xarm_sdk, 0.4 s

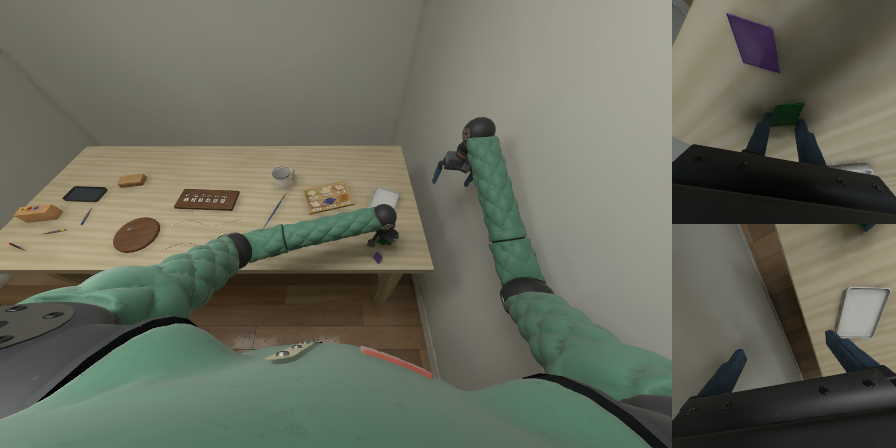R 825 -345 217, 0 0 -100, 0 100 0, 110. L 657 -129 15, 18 -18 -97, 70 71 0, 33. Camera 137 7 835, 57 8 -82, 14 -99 0
right.set_servo_cartesian([824.7, -345.1, 217.5, -180.0, -0.1, 180.0])
right.set_gripper_position(850)
left.set_servo_cartesian([657.0, -129.3, 14.7, -180.0, 15.1, 135.2])
left.set_gripper_position(252)

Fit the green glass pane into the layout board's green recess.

right.set_servo_cartesian([824.6, -345.1, 217.5, -179.9, -0.1, 180.0])
left.set_servo_cartesian([656.6, -128.7, 19.7, -180.0, 15.1, 135.2])
left.set_gripper_position(227)
